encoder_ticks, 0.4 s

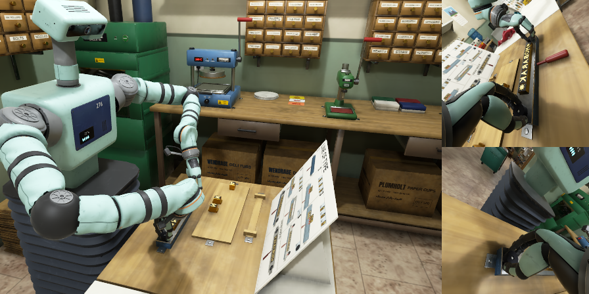R joints 65 50 -72 95 141 -95 -67, 378 -137 36, 0 0 -100, -83 55 -1, 20, tips 13 25 104, 20 57 105, 6 59 105. L joints 56 65 -75 129 55 -56 57, 374 128 36, 0 2 -100, -67 74 2, 20, tips 13 -25 104, 19 -58 105, 5 -57 105. Torso joints 293. Base. Camera 705 -784 631, -23 89 -40, 97 25 1
2786,2615,1223,3129,3647,970,1285,20,13,25,104,20,57,105,6,59,105,2680,2789,1193,3519,2677,1408,2693,20,13,-25,104,19,-58,105,5,-57,105,293,0,0,2048

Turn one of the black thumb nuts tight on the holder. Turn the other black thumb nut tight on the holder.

2707,2718,1267,3250,3483,1254,1497,5,14,36,101,19,51,104,5,55,104,2840,2804,1041,3392,3130,1641,1937,5,14,-34,102,19,-51,103,5,-51,103,293,0,0,2048
